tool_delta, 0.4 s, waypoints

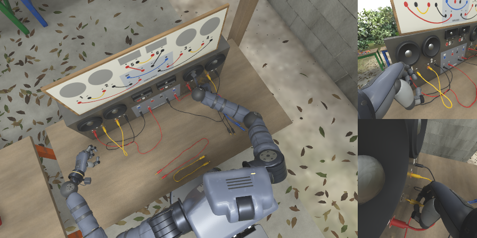R 117 1249 572, -35 87 34, 89 20 41, 1, tips 18 34 107, 19 55 108, 7 45 62, -10 43 56, -22 42 51. L -422 1150 156, 43 81 40, 26 31 -91, 12, tips 17 -28 106, 17 -66 108, 7 -44 74, -10 -40 66, -21 -39 60. Base. Camera 1355, 0 96 29, 100 0 0

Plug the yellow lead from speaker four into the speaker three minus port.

R509500502500500500499t501514492i503487492m500501500r500500500l500500500 L500500500500499500499t500500500i500500500m500500500r500500500l501500500 B500500500
